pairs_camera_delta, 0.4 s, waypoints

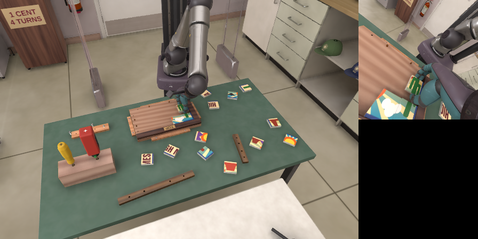R 17 -62 1153, 1 69 72, -33 -68 65, 46, tips 16 16 124, 24 77 126, 7 77 125, -10 43 56, -22 42 51. Base. Camera 1675, 0 -69 -73

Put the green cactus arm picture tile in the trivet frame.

position x=+1 y=-2 z=-7 rotation rx=-8.8 ry=+2.0 rz=-1.8 grip=+14 thumb thumb_x=-1 thumb_y=-7 thumb_z=+0 index index_x=+0 index_y=+8 index_z=+0 middle middle_x=+0 middle_y=+6 middle_z=+0 ring ring_x=+0 ring_y=-2 ring_z=+6 little little_x=+0 little_y=-1 little_z=+4
